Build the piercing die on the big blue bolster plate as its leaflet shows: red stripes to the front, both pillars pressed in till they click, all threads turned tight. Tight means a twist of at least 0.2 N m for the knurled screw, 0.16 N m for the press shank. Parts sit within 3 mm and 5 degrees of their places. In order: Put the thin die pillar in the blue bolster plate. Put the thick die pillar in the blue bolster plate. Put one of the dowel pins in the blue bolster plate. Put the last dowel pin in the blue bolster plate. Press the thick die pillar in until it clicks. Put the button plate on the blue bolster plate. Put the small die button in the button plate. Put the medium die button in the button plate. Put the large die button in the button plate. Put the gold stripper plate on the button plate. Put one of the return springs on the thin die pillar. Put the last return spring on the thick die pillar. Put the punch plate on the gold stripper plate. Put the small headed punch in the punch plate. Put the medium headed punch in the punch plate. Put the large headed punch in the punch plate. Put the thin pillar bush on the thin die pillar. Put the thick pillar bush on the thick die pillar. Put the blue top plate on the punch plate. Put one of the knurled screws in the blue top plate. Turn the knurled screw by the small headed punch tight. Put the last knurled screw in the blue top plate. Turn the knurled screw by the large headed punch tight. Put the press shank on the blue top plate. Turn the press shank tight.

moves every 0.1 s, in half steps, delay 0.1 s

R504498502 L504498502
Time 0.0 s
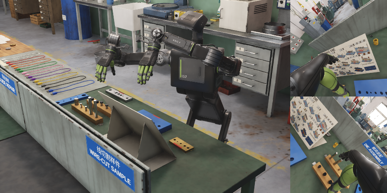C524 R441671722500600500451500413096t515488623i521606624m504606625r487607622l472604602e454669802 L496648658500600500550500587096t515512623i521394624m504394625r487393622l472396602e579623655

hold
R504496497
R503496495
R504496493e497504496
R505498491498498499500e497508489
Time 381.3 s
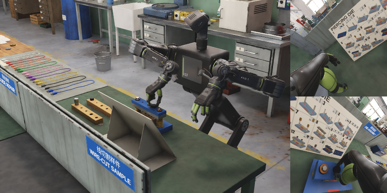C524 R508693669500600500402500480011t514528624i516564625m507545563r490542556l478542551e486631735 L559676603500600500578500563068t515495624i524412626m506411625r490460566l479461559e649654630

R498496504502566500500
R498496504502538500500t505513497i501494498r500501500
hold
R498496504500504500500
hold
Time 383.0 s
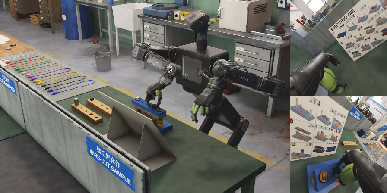C524 R507693668500600500400500497018t514524625i515568625m507545563r490543556l478542551e488633732 L559677602500600500578500563068t515495624i524412626m506411625r490460566l479461559e649654630

R501498506502404498500i500499500
R502498504500402498500t500501499e447500569
R500498502500402498500
R500498502500400498500t500498500m500500501r500500501l500500501
R502498504500400498500e455526570
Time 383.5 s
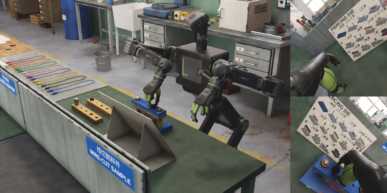C524 R507693669500600501442501418017t514524624i515567625m507545563r490543556l478542551e474634751 L559676603500600500578500563068t515495624i524412626m506411625r490460566l479461559e649655630

R502498504500402498500t501498500i500501500m500499504r500498502
R502498502500408498500i500502500m500499506r500498504l501497503
R502498502500414496500t501500500i500503500m500500506r500500504l501499503
R500498502498418496500m500500506r500500504l501498505
R500498502498418498500m500500502r500500503e492542501
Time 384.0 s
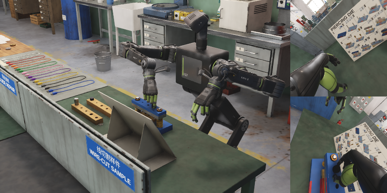C524 R507693669500600501523501403020t514522624i515570625m507544571r490542561l478540555e467644761 L559676603500600500578500563068t515495624i524412626m506411625r490460566l479461559e649654630

R500498502500416498500m500500502l501499504e500538484
R500496502500412498500m500500502r500500502l500500502
R502496502498408498500r500500502l500500502
R502498502498404498500e526530436
R500498502500402500500r500499501 Le500502500
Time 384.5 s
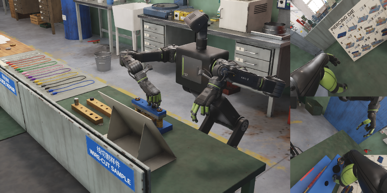C524 R507693669501600501588500452020t515522624i515571625m507544574r490541565l478539560e470654751 L559676603500600500578500563068t515495624i524412626m506411625r490460566l479461559e649654630

R500498502500400500500r500499501
R502500504500404500500e558498415
R500494504498422500500
R498496504500444502500
R500498504500470502500
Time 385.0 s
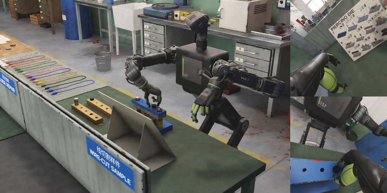C524 R507693669501600501596499528020t515522624i515571625m507544574r490540566l478539560e483654732 L559676602500600500578500563068t515495624i524412626m506411625r490460566l479461559e649655630

hold
hold
hold
Rt501505500i500497501
hold
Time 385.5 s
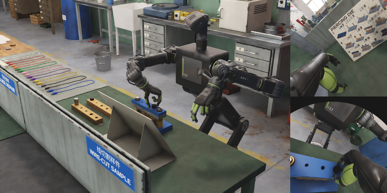C524 R507693669501600501595499532018t515524624i515570625m507544574r490540566l478539560e484654731 L559676603500600500578500563068t515495624i524412626m506411625r490460566l479461559e649655630

R500498502500502502500t500505500i499496500
Rt500504500i500494500
Rt500504500i500498500
R502500504500504500500t500504500
R502500502498524500500t500501500i500495499
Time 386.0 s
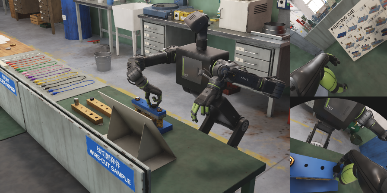C524 R507693669500600501595500530011t515529625i515568626m507544574r490540566l478539560e484654731 L559676603500600500578500563068t515495624i524412626m506411625r490460566l479461559e649655630

R502500502498546502500t500505499i501490498m500500499r500500499l501500499e468504537
R500500504500570502500t501509497i502487497m500500497r500500497l501500497 Le504496502
R500500504500588500500t501511496i502486496
R500500504498598500500m500500497r500500497l501500497
R500500504498600500500t502511497i501488497m500500497r500500497l501500497
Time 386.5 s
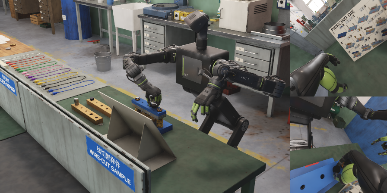C524 R507693669499600501593502463010t514529624i515565626m507544571r490540563l479539557e472654748 L559676603500600500578500563068t515495624i524412626m506411625r490460566l479461559e649654630

R500498504498598500500m500500497e469472571
R500498502498594500500m500500497r500500497l500500498e483444557
R500500502498586500500t503511497m500500497l500500498
R500498504498580500500m500500497r500501497l500501498e504436524
R500498502498576500500
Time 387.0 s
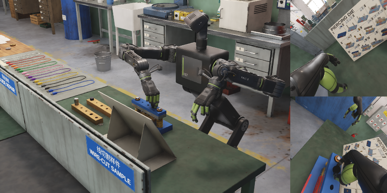C524 R507693669499600501534501406010t515529624i515565626m507544566r490540559l479539553e468641761 L559676603500600500578500563068t515495624i524412626m506411625r490460566l479461559e649654630

R500500502498576500500t502512497m500501497l500501499e513462493
R500500504498580500500e510492479
R500500502500586500500t502511497r500501499l500501499
R500498502500594500500
R500498502500598502500
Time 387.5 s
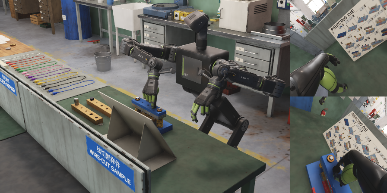C524 R507693669500600500457500410011t515529624i515564626m507545563r490542557l478541552e472634754 L559676603500600500578500563068t515495624i524412626m506411625r490460566l479461559e649654630

R500498502500600502500t502512497r499501499l500501499
R500498502500600502500
R498498502500598500500e559490423
R498498502500598500500
R500498502500598502500e553520433
